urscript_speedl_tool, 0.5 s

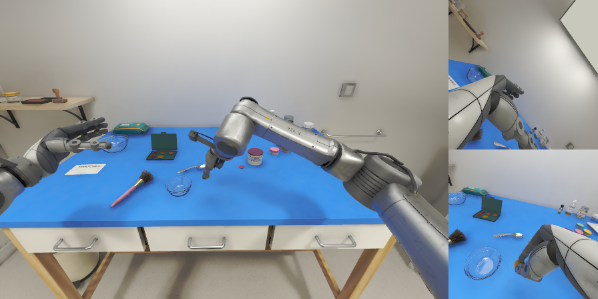R -58 340 499, -39 92 6, 14 -1 99, 0, tips 16 37 134, 18 61 135, 7 47 72, -11 45 64. L -311 170 430, 84 -6 54, 54 12 -83, 104, tips 9 10 133, 25 -112 135, 6 -113 135, -11 -113 131. Camera 1329, 0 45 89, 100 0 0

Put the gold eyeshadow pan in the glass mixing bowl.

speedl(in_tool([0.137, -0.004, 0.087, 0.08, -0.09, -0.26]), a=5) # right
rq_move(254) # right
set_thumb([0.000, 0.000, 0.000]) # right
set_index([0.000, 0.000, 0.000]) # right
set_middle([0.000, 0.000, 0.000]) # right
set_ring([0.000, 0.000, 0.000]) # right
speedl(in_tool([0.000, 0.000, 0.000, 0.00, 0.00, 0.00]), a=5) # left
rq_move(0) # left
set_thumb([0.000, 0.000, 0.000]) # left
set_index([0.000, 0.000, 0.000]) # left
set_middle([0.000, 0.000, 0.000]) # left
set_ring([0.000, 0.000, 0.000]) # left
